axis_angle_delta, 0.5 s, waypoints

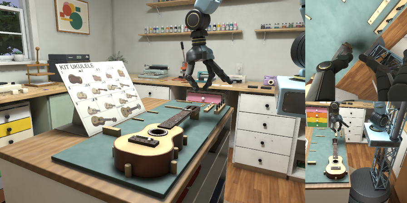R 452 -27 167, -9 -6 -99, -81 -57 10, 15, tips 0 -21 176, 30 124 157, 0 18 178, -30 122 159. Base. Camera 197 908 307, 46 -86 -22, -88 -47 1

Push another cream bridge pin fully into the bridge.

position: 0.1 -14.1 -1.4; rotation: 0.01 -0.12 -0.99 16.4; gripper: 1.5; thumb: 0.0 0.0 0.0; index: 0.0 0.0 0.0; middle: 0.0 0.0 0.0; ring: 0.0 0.3 -0.3
